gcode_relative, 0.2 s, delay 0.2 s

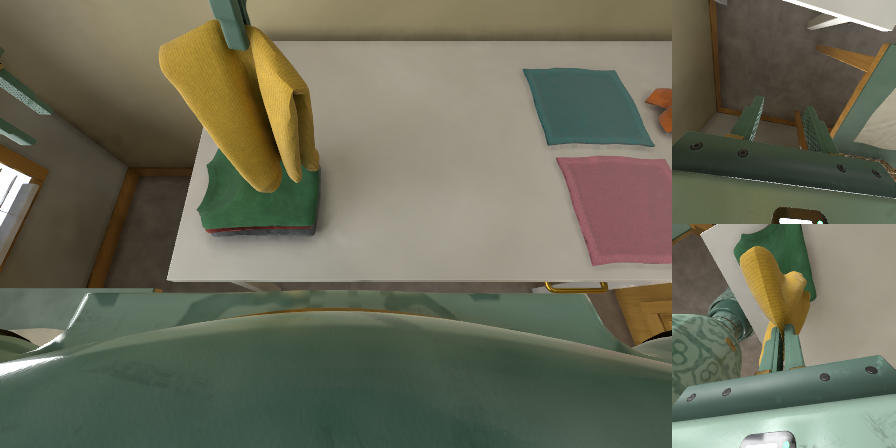R 416 99 1127, -2 3 -100, 99 -13 -2, 4. L 436 480 982, -1 2 -100, -100 0 1, 52. Base. Head 0 69. Camera 145 1 1290, 36 0 -93, 0 -100 0

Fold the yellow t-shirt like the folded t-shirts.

T1 G91 G1 X-1.3 Y9.5 Z0.2 A0.9 B0.6 C-6.9 S0.0
